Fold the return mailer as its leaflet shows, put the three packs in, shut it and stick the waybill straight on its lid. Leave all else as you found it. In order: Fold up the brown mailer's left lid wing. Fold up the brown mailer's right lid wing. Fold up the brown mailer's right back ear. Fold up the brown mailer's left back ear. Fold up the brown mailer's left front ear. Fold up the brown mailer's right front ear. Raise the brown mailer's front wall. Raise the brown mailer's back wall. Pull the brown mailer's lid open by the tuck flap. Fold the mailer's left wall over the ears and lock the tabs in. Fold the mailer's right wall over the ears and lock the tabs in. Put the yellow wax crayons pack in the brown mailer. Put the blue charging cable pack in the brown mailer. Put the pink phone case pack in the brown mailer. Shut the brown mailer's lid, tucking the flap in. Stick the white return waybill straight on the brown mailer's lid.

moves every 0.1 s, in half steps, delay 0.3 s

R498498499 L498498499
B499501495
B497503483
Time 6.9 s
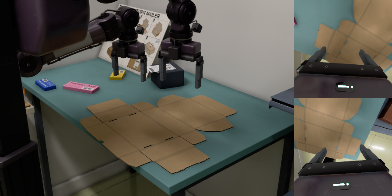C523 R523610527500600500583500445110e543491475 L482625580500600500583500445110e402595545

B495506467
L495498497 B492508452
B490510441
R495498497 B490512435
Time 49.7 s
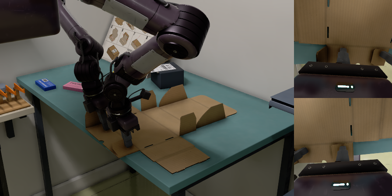C523 R483656516512597520555510417000e518551449 L463658546523597503555490417000e411556604

R491430509496470494500e516470512
R492412512496464494500e520458518
R492416507494462493500e518458522
R485450495493462492500 L498510499
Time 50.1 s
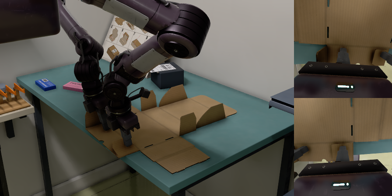C523 R482651517512597520563508422000e519548450 L463658546523597503555490417000e411556604

R475488484493464492500 L501502498500500500540
R471504477493466490500 L516486490503500499540
R470504475492466489500 L535472481506500496540
R467504476491464491500 L547472489509500495540
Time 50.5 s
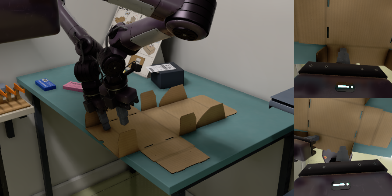C523 R480638517512597520580502441000e522542453 L463658546523597503555489417000e411556604

R467506476493464492500e497502530 L553480500509498495540e538498480
R470506475493466490500 L557490511509498495540e539496483
R473508474493466490500 L556498517509500495540e533498482
R478512472491464491500 L554502521508500497540e529498485
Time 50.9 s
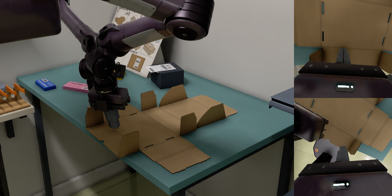C523 R472639512513598517594493468000e521543460 L472653544525596508555492417015e418557600

R483514470491464491500 L553504523508500497539e527496484
R492516470493466492500 L553506523509500495500e527496484
R501518470493466492500 L553508523507500494500e527496484
R509520471493464490500e505496485 L553508523507500494500e526496481
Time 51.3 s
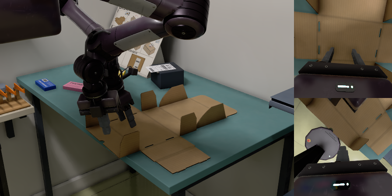C523 R467641507516598515599485492000e520544464 L483653547527595513556496417065e423557597

R513522473493464490500e503504466 L549508523508500497500e525498479
R516526479493466492500e504506464 L529518514505500498500e517504482
R519526487493466492500e502504472 L509526504e509506486
R518526500491464491500e499508479 L497518501
